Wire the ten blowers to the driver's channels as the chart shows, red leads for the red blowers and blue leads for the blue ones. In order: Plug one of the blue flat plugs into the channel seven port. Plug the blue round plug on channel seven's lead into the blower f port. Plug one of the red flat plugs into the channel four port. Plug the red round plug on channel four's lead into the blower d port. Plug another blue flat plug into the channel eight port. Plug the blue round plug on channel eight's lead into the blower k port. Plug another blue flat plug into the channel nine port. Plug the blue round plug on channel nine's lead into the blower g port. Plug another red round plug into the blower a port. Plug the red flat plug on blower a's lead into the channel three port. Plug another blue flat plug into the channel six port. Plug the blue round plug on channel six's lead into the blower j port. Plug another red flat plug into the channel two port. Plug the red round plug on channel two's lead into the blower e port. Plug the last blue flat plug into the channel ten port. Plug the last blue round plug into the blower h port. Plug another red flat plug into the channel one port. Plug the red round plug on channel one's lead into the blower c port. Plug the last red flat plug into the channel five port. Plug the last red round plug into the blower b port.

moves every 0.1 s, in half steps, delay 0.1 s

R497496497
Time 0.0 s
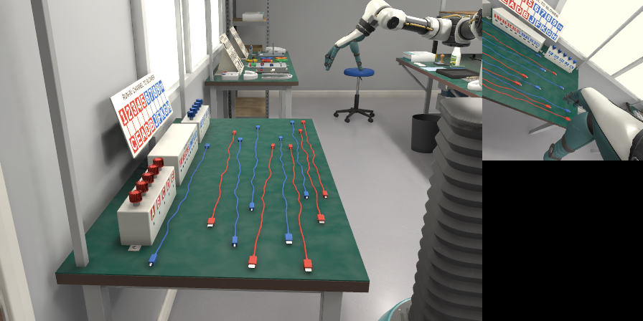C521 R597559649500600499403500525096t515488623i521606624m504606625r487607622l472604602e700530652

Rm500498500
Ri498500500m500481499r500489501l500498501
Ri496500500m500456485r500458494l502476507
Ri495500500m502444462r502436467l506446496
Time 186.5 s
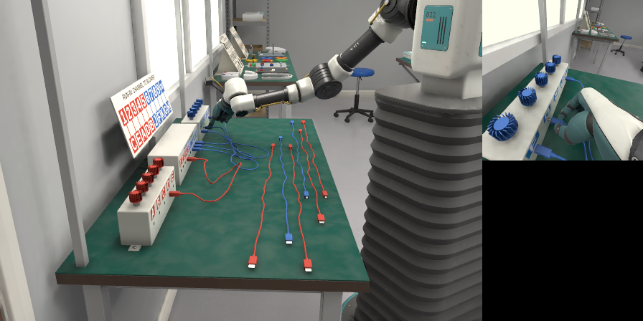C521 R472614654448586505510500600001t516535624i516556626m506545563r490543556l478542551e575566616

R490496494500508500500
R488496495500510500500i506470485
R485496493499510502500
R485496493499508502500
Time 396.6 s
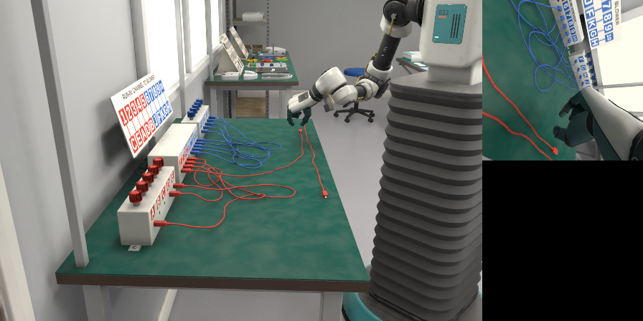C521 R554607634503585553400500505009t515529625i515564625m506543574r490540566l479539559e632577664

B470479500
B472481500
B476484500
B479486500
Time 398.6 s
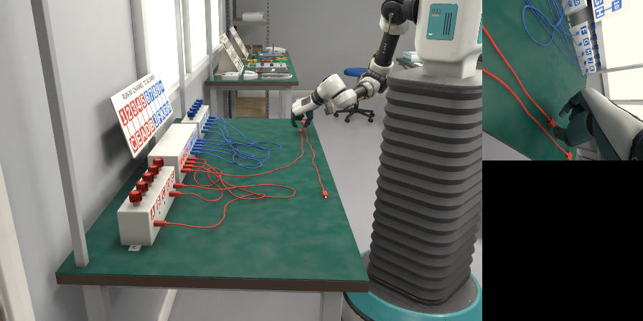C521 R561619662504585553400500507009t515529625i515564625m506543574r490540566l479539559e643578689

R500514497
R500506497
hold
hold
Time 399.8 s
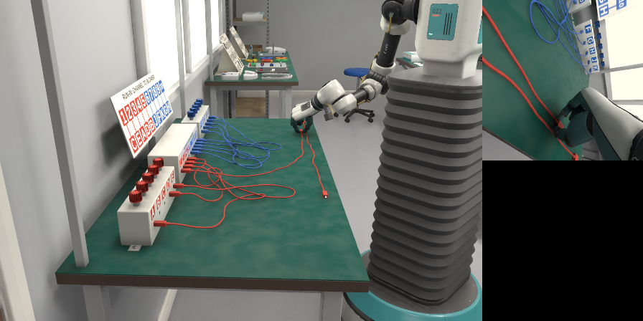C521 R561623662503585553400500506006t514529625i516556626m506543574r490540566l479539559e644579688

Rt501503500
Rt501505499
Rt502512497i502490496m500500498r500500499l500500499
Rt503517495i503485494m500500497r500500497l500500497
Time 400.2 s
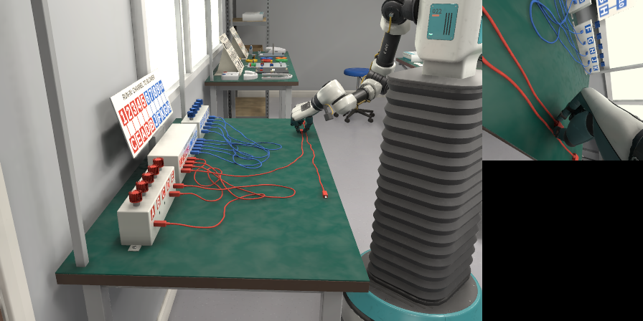C521 R561623662503585553400500506004t514529625i516553626m506543574r490540566l479539559e644579688

Rt503519495i503483494m500500497l501500497
Rm500500497r500500497
Rm500500497r500500497l501501498
Rt503517495m500500497l500500498
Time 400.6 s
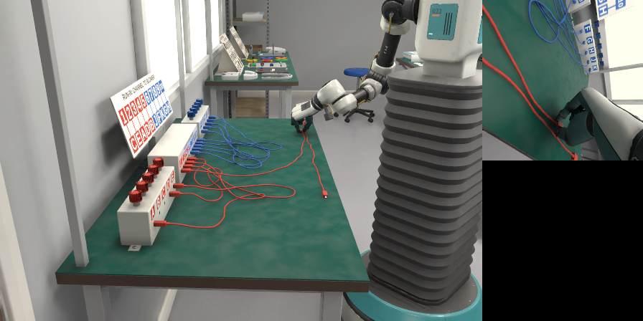C521 R561623662503585553400499507001t513531625i519552626m506543570r490540562l479539556e644578688

Rm500500497r500500497l500500498
R501502496t504519494i501482492m500500497r500500497l500500498
R501496496t505524491i502477489m500500497l500501498
R501484496t505525491m500500497r500501498l500501498
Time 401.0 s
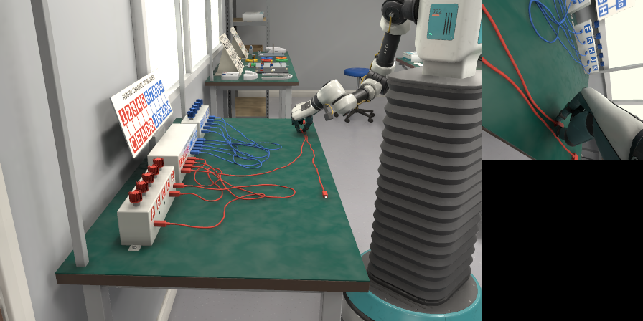C521 R561623662503585553400500507001t512531624i517552626m506543567r490540559l479540554e644579688

R499462494500498500500t505518495i503483493m500500497r500501498l500501498
R495446491500496500500t504512497i502488496m500501498
R479438475500488500500r499501499l500501499
R461438457501478498500m500501499l500501499
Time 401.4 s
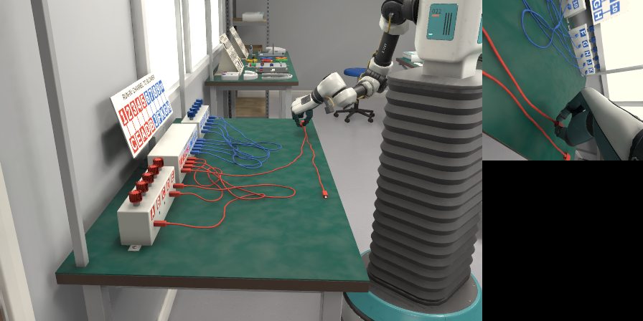C521 R560615661502585553400500504002t512531625i517552626m506544563r490541557l478541552e642577690

R446450440503470500500m500501499r500501499
R438464430502466501500
R437474429500466500500
R437480429500464500500t503514496i502486495r499502500
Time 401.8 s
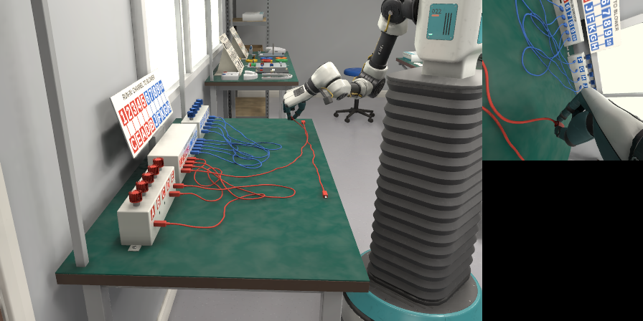C521 R548605648490584553402500482003t512531625i516552626m506545562r490542556l478542551e633581683

R437486429500464500500
R437490429500464500500t503517495i503484494
R436490431500464500500t504519494i503483493
R436490431500462503500t505522493i504481492
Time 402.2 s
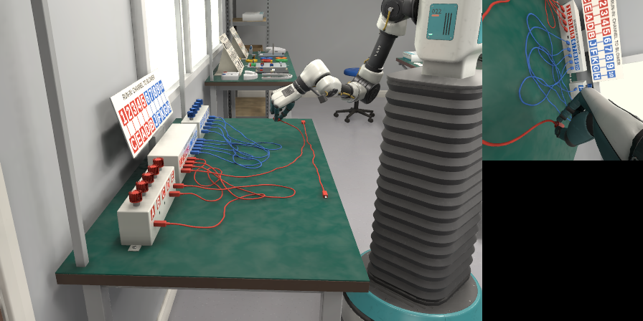C521 R534603634478584549410501457002t511530625i518551626m506545562r489543556l478542551e625584671

R436490431500462503500t506524492i502480490
R438492430499464502500t507526491i503478489
R439490433499464502500
R439490433500464500500t508525491
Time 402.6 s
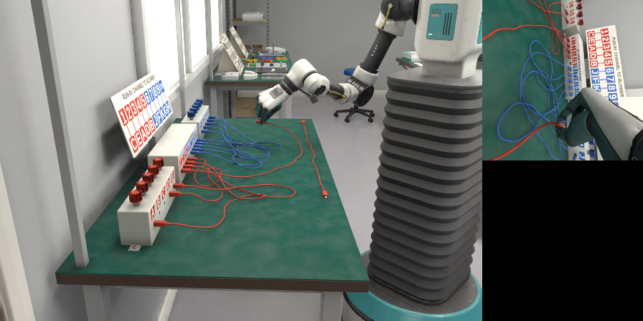C521 R519602618464584541425500434001t509531624i517550625m506545562r489543556l478542551e616584661

R436490433500464500500
R437490432499464502500
R437490432499462502500
R437490435499464502500
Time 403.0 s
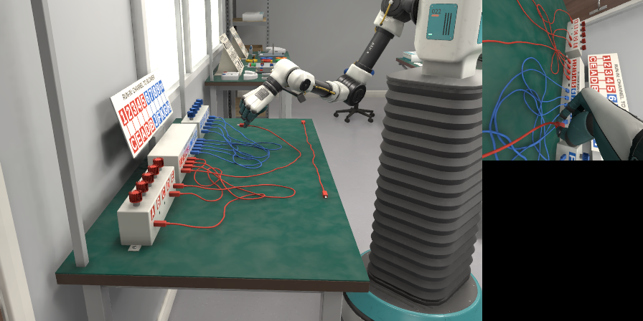C521 R505600604454584531445501417001t509532624i517551625m506545562r489543556l478542551e605581650

R440490437499466502500
R445490441499468502500
R456492453499472502500
R467492465500480500500
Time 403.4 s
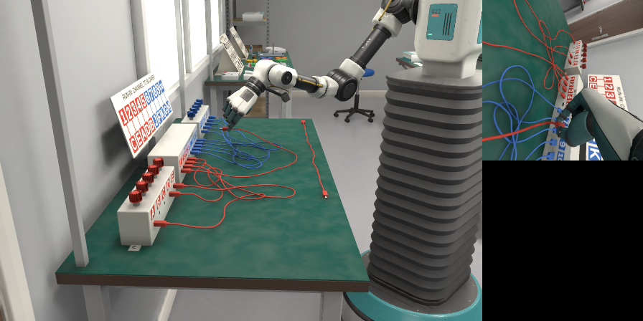C521 R491598590448583518467500406001t509532624i517551625m506545562r489543556l478542551e594574639

R484494482500488500500t509525491
R498494493t510523493i504479491r500500499
Rt509516496i502486495
Rt508512497i502489496
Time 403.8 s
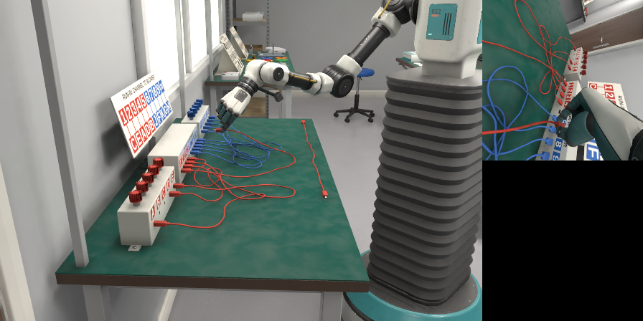C521 R488598586447583514474500403002t510531624i517551626m506545562r489543556l478542551e589569635

hold
Rt505515496
Rt503515496
B502502500
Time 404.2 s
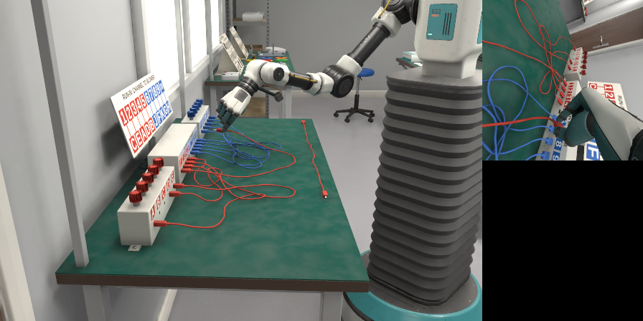C521 R488598586447583514474500403003t513529625i517551625m506545562r490543556l478542551e589569635

B507506500
B514511500
B520516500
B526520500
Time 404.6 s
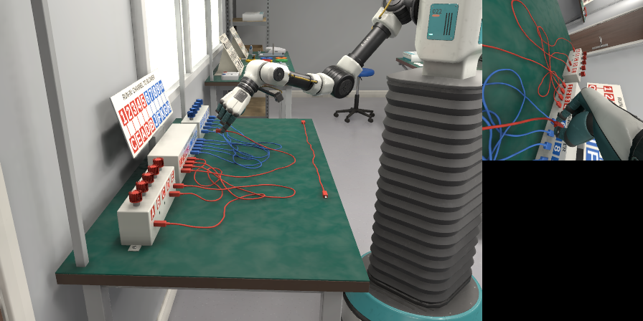C521 R487598582447583514474500403003t513530625i517551625m506545562r490543556l478542551e588570631

B531524500
B536528500
B539532500
B542534499
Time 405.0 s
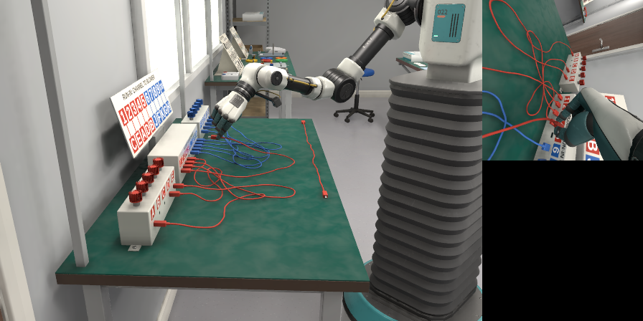C521 R484598564447583514474500403003t513530625i517551625m506545562r490543556l478542551e586570615

Rt502515496i501490496 B546536499
B548538500
B549539500
B550539500
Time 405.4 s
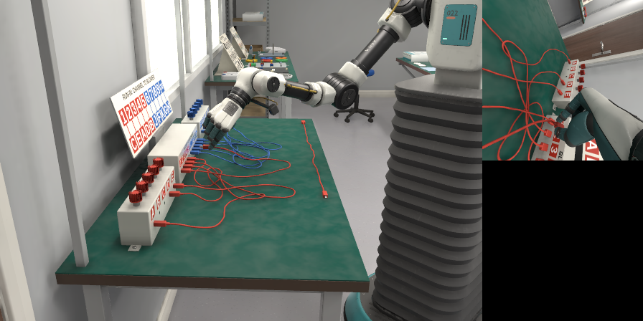C521 R480598539447583514474500403003t511529625i517550625m506545562r490543556l478542551e581569591

B550539500
B548538500
B546537500
B543534500
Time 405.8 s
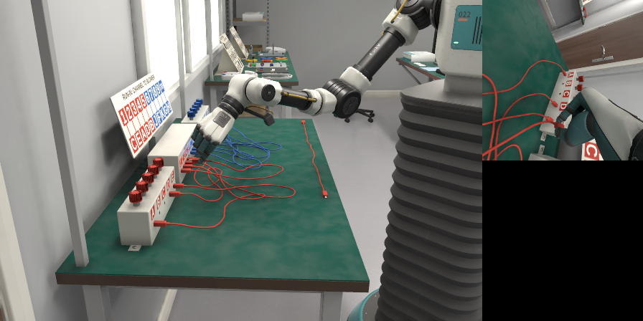C521 R474598512447583515474500403003t511529625i517550625m506545562r490543556l478542551e576569565

B540532500
B536529499
B531525499
B526520500
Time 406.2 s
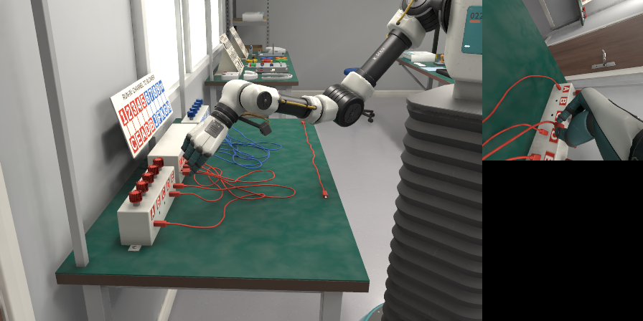C521 R471598492447583515474500404003t511529625i517550625m506545562r490543556l478542551e573570543

B521516500
B515512500
B509507500
hold
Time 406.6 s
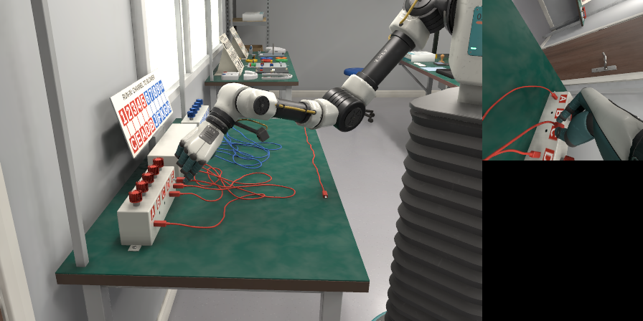C521 R469598482447583515474500404003t511529625i517550625m506545562r490543556l478542551e571570532

hold
Rt503516496i501492497
hold
hold
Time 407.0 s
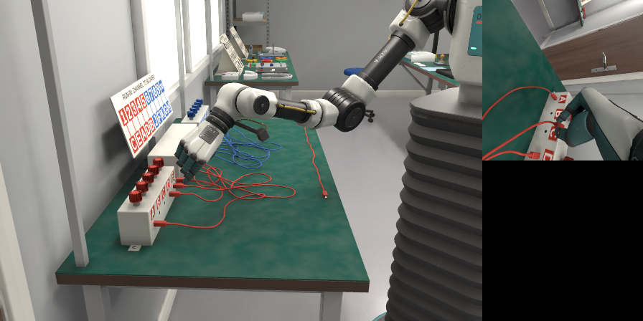C521 R469598482447583514474500404003t511529625i517550625m506545562r490543556l478542551e570570530

hold
hold
hold
hold
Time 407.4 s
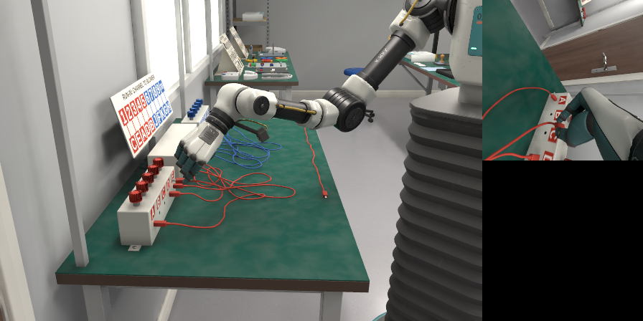C521 R469598481447583515474500404003t510529625i517550625m506545562r490543556l478542551e570569530

R506508502500504497500
R508522506498510496500
R504540508497514495500t505516496
R495550512497514495500
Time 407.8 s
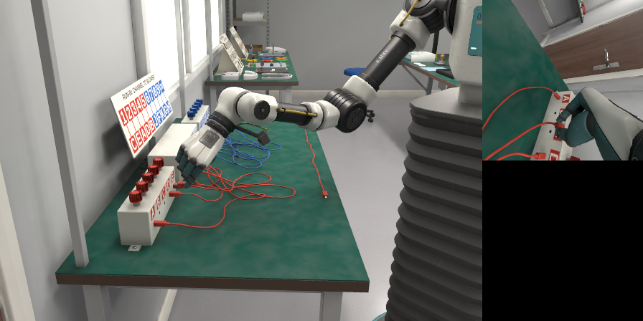C521 R470602482449585516469500405003t510529625i517550625m506545562r490543556l478542551e571570530

R487548510498510496500
R481540505
R483528502500502500500t505518495
R490516502t505516496
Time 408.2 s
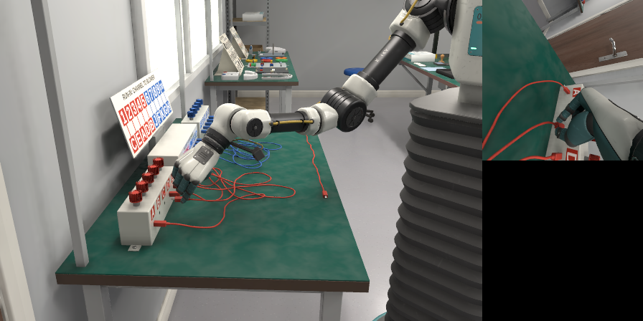C521 R466613484453586518463500407003t510529625i517550625m506545562r490543556l478542551e570569527

R497504500
hold
R503496500i501493498
hold
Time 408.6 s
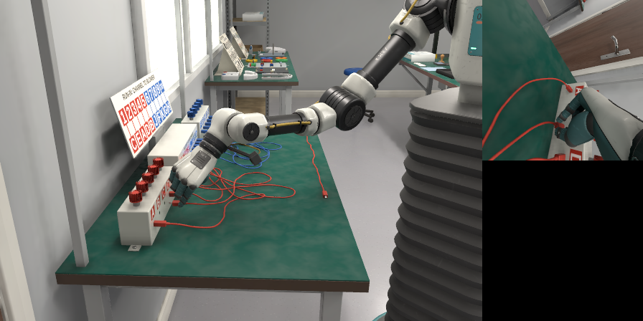C521 R465614484453586518463500407003t510529625i517550625m506545562r490543556l478542551e569568526

hold
R500496500500498500500i502490496
R498496499502496501500
R496496499
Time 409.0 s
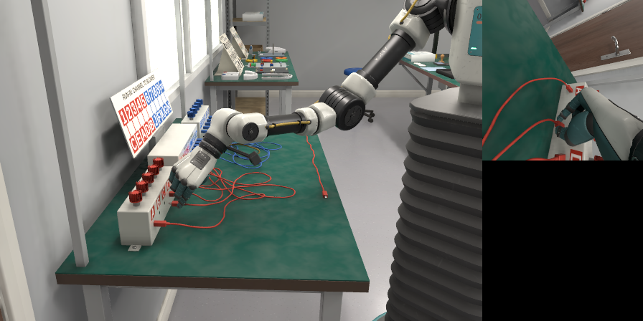C521 R465615484453586518464500407002t511532624i517553626m506545562r490543556l478542551e569567526

R493496499500498500500
R492496501
R490494502
R490494502
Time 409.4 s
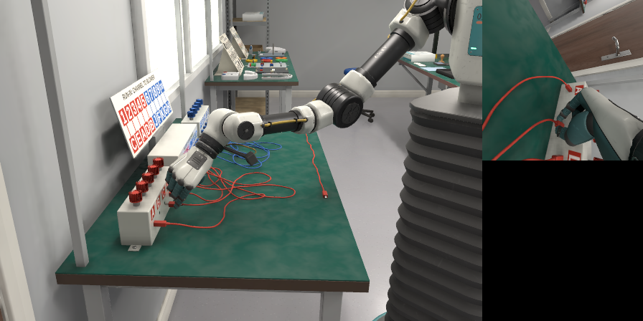C521 R462615484452586518465500406002t511532624i517553626m506545562r490543556l478542551e567565525

R493496502500498500500
R495496503t502515496i502486495
Rt502517495i502483494
Rt502519493i503481492
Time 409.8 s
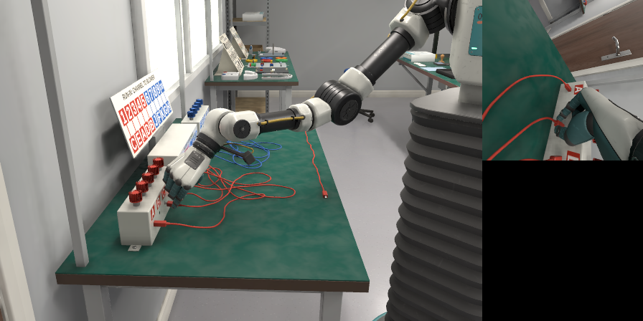C521 R461615484453586517466500406002t513532625i517553626m506545562r490543556l478542551e565563524

Rt502522492i503479491
R496494505502498501500t503527489i505474487
R495494506502490501500t504532487i506472485
R494494510499482502500i505471485
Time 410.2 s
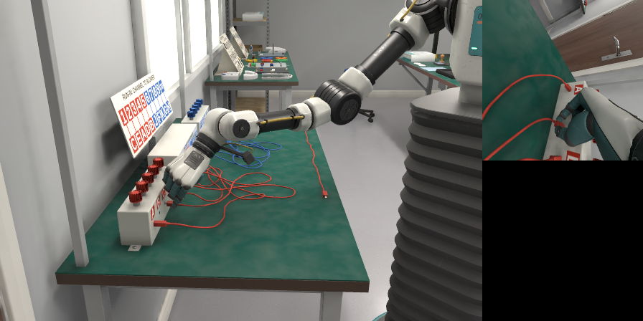C521 R461615484453586517467501405002t512531624i517551626m506545562r490543556l478542551e565563524

R491494511499484502500
R488494508502490501500
R485492506502494501500
R482492506500494503500
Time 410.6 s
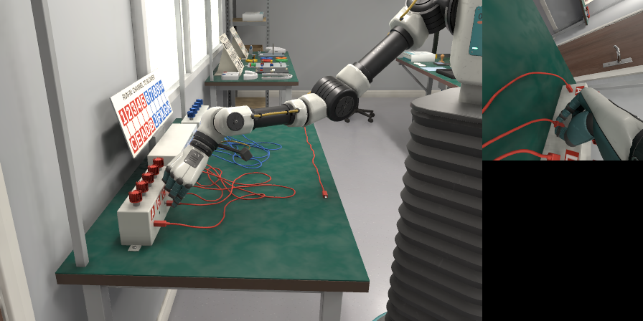C521 R461615485452587512477501403002t512531624i517550625m506545562r490543556l478542551e563561526

R483494504500498503500
R485496503500502503500t506532487i505471484
hold
hold
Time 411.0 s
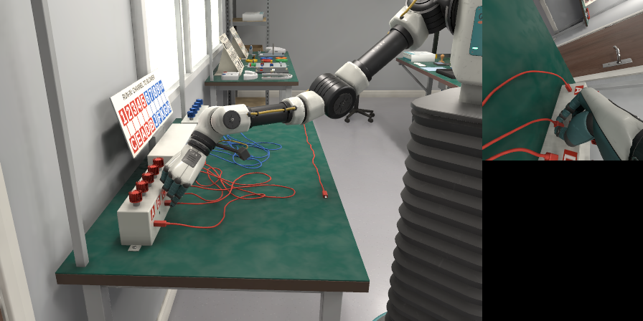C521 R460614485452587511477500403002t513530625i517550625m506545562r490543556l478542551e561559525

hold
R499496502502500501500t504527490i504477488
R506496499500500500500t503519494i502484493
Rt502506499i501494498
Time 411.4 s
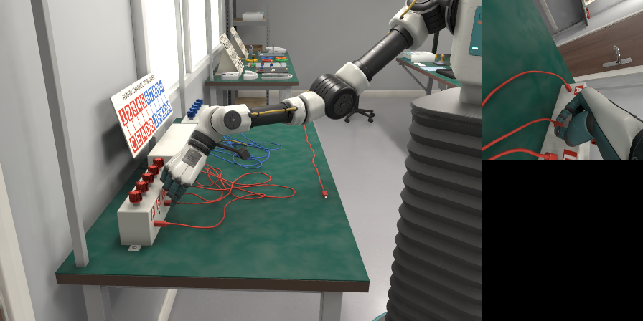C521 R460614485452587512477501403002t512531625i517551625m506545562r490543556l478542551e562560525

Rt501499500i500501500
Rt500496500i499502500
Rt500495500i499504500
Rt501494500i498512499m500499505r500498504l500498504
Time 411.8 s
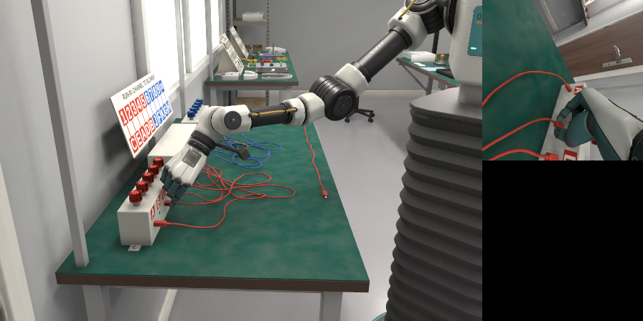C521 R460614485452587512477500403006t513528625i517553626m506545562r490543556l478542551e562560526

R506496499t502499500i498512499m500497505r500499503l500499503
R506496499t502504500i499508500m500500506r500498507l501498506
Rt501506500i499502501m500500503r500499504l501499503
Rm500500502r500500504l500500502
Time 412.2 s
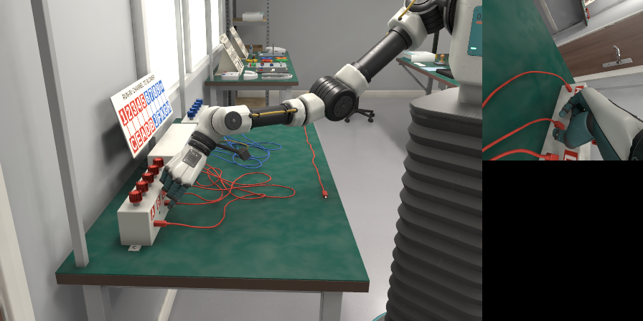C521 R460614485452587512477500403012t514527625i516565625m506544568r490541561l478540555e562561526

Rt500503500m500500502r500500502l500500502
Ri500499499m500500502r500500502
Rt501503499m500500502r500500502
Rt501503499m500500502r500500502l501500502
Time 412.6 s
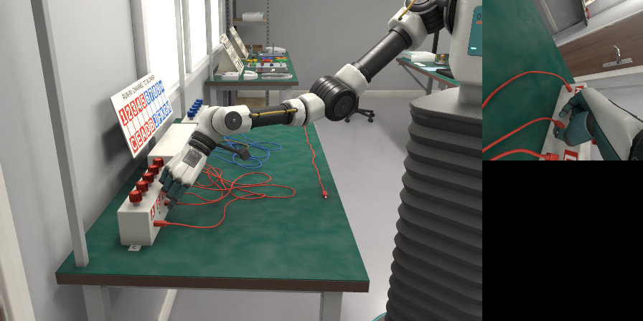C521 R460614485452587512477500403009t515529625i515563625m506544570r490541564l478539558e562561526

Rt501503499m500500502r500499501
Rm500500502r500499501
R503494497m500500502
Rt501503499
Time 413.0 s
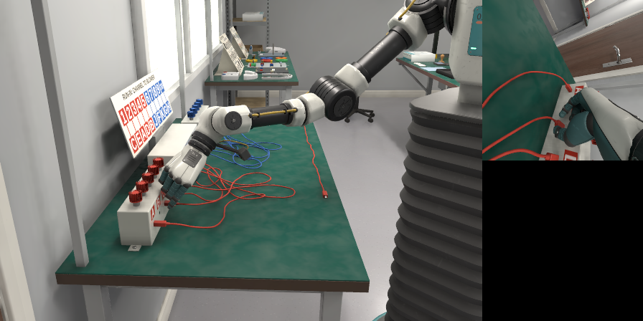C521 R460614485452587512477500403008t515530624i515563625m507543573r490540566l479539559e562561526

hold
hold
R508496499500496503500t500504499i500498500
R516496500502490504500t500508498i500494498m500500498r500500498l500500498
R522498502501486506500t501509498i501493498m500500497r500500497
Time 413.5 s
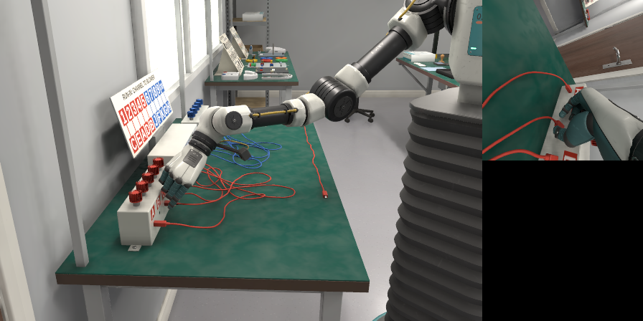C521 R460614485450586511479500402008t515530624i515562625m507543574r490540566l479539559e563561526

R523496504501484508500m500500497l501500497
R522498502501484508500m500500497r500500497
R516500503501486506500t500495501i499506502m500500502r500500502l500500502
R509502502500492503500t500493502r500500502l500500502
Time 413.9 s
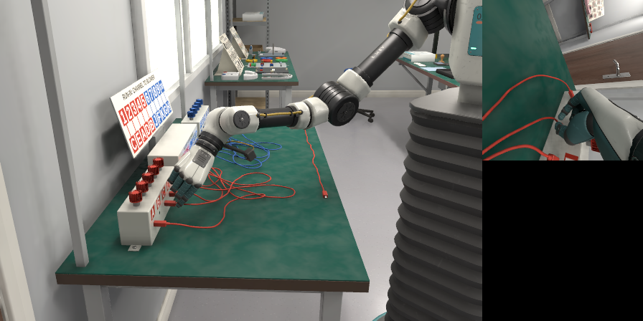C521 R464615485445583505490500400000t515537623i516556623m507543570r490540563l479539556e566566531

R503502503500496503500t500492502
R502500501t500497501m499500502r500500502l500500501
R502498501r500500501
Rt500501500
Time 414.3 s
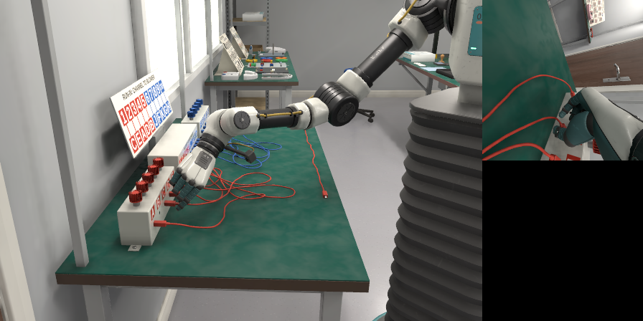C521 R464616485444583504493500400008t515530625i515563625m506543574r490540566l478539559e566566532

Rt500507500i500496500
hold
Rt500506500i501495500
Rt500506500i501495500
Rt500505500
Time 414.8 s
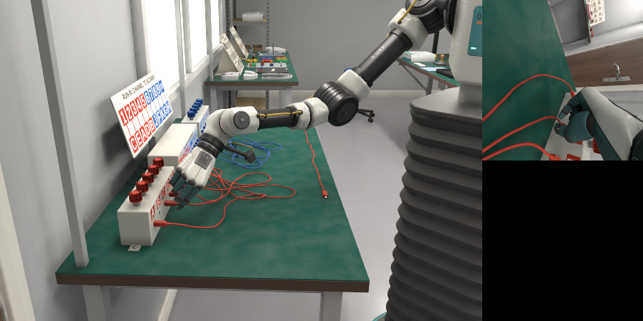C521 R464616485444583504493500400000t515536625i516559625m506543574r490540566l478539559e566566532

Rt500506499i500495500
Rt499508499i500495500
hold
Rt500503499i501494498
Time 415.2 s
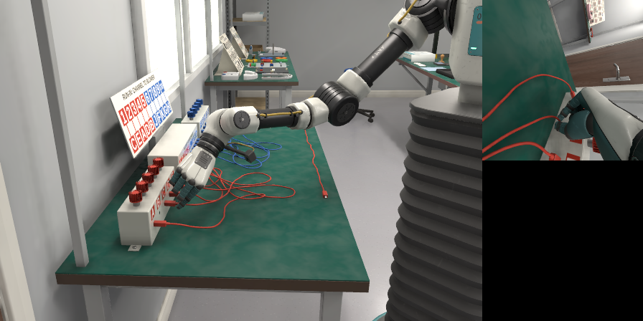C521 R464615485444583504493500400000t515539625i516555626m506543574r490540566l478539559e566566532

Rt500505498i501495498
Rt501510497i502491497m500500499r500500499l501500499
Rt501513496i502488496m501500497r500500497l501500497
hold
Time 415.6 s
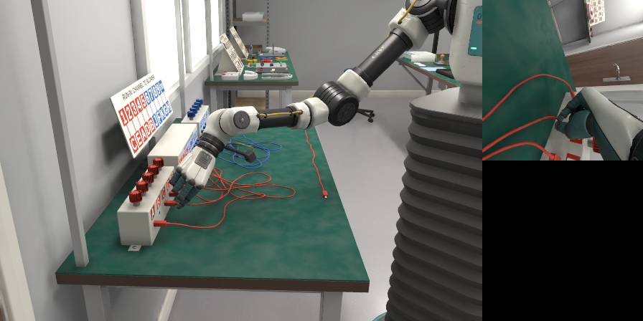C521 R464616485444583504493500400000t515539625i517553626m506543574r490540566l478539559e566566532

Rm500500497r500500497
Rm500500497r500500497l501500498
R502496501t501517494i503486495m500500497l501501498
R498496506t501517494i503485494m500500497r500500497l500501498
R494496508i502485494m500500497r500500497l500500498
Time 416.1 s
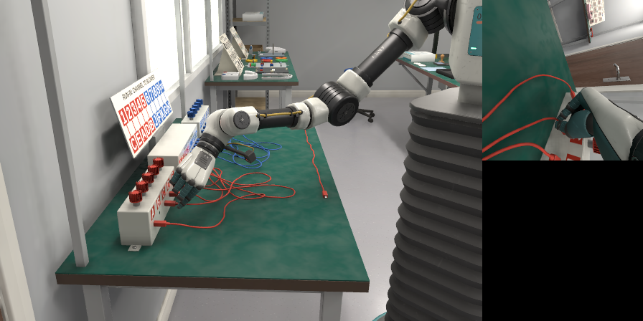C521 R464616485444583504493500400000t516541625i517551626m506543569r490540561l479540555e566566532

R491496505m500500497l500500498
R486494504t500518493m500500497r500501498l500501498
R479492506m500500497r500501498l500501498
R478492508m500501498
